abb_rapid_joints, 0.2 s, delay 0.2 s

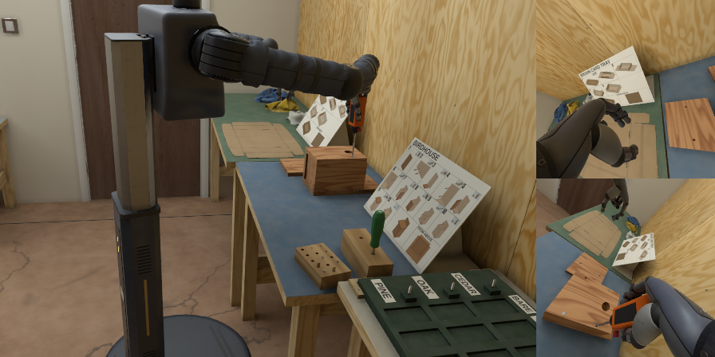R joints 78 9 -79 55 87 -55 -28, 665 48 304, 9 -2 -100, 38 92 2, 34, tips 0 19 122, 21 65 124, 5 71 124, -13 76 121, -28 68 109. L joints 76 66 -84 89 60 -59 46, 598 433 289, -6 0 -100, -96 -27 6, 40, tips 15 -19 124, 24 -74 125, 7 -75 126, -10 -40 66, -22 -39 59. Torso joints 859. Base. Camera -340 -1243 723, 43 81 -39, 89 -44 6
T_ROB_R: MoveAbsJ [78.2,8.7,-78.6,55.1,87.2,-54.6,-27.9], vmax, fine, tool0;
T_ROB_R: g_MoveTo 34.3;
T_ROB_R: Set_thumb [-0.1,18.8,122.3];
T_ROB_R: Set_index [21.4,64.7,123.9];
T_ROB_R: Set_middle [5.0,71.5,124.4];
T_ROB_R: Set_ring [-12.7,76.1,121.1];
T_ROB_R: Set_little [-28.1,68.1,109.1];
T_ROB_L: MoveAbsJ [76.3,66.3,-84.0,88.9,60.2,-58.8,46.4], vmax, fine, tool0;
T_ROB_L: g_MoveTo 39.7;
T_ROB_L: Set_thumb [15.1,-19.5,124.5];
T_ROB_L: Set_index [23.7,-73.7,125.2];
T_ROB_L: Set_middle [6.6,-74.6,125.6];
T_ROB_L: Set_ring [-9.8,-40.5,66.1];
T_ROB_L: Set_little [-21.6,-39.3,59.3];
Set_torso [858.6];
Set_base [0.0,0.0,0.0];

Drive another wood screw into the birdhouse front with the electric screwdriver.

T_ROB_R: MoveAbsJ [76.4,7.8,-78.3,51.9,88.0,-53.9,-30.2], vmax, fine, tool0;
T_ROB_R: g_MoveTo 19.2;
T_ROB_R: Set_thumb [16.9,58.3,110.2];
T_ROB_R: Set_index [20.2,51.3,119.6];
T_ROB_R: Set_middle [4.4,61.9,122.0];
T_ROB_R: Set_ring [-11.5,72.2,120.9];
T_ROB_R: Set_little [-28.0,68.0,109.1];
T_ROB_L: Set_thumb [15.1,-19.0,124.4];
T_ROB_L: Set_index [23.7,-73.9,125.2];
T_ROB_L: Set_middle [6.5,-74.7,125.6];
T_ROB_L: Set_ring [-9.8,-40.5,66.3];
T_ROB_L: Set_little [-21.6,-39.4,59.0];
Set_base [-0.1,0.0,0.0];
